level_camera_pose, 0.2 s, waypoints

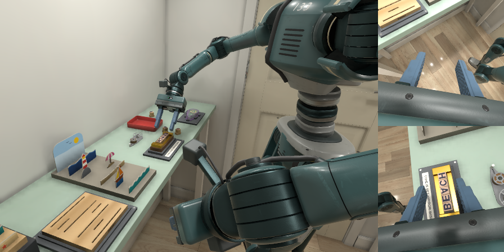R -74 349 766, -21 72 -66, -95 0 31, 50. L 21 302 288, -29 74 61, 90 0 43, 52. Base. Camera 438, 2 41 91, 100 -5 0
R481587441479572434405500531050 L505576322471574561590500543052 B500500500

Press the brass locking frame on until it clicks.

R484579445479573435405501531068
